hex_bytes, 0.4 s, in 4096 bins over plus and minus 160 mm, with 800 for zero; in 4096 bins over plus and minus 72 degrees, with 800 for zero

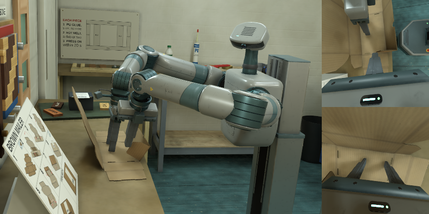R -164 535 1446, -14 99 -3, -23 0 97, 70. L -87 468 1298, -20 92 34, 95 10 28, 0. Base. Camera 551, 2 25 97, 100 -6 0

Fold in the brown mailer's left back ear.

8008008008008008007345424DB7DA940805800FF0800800800
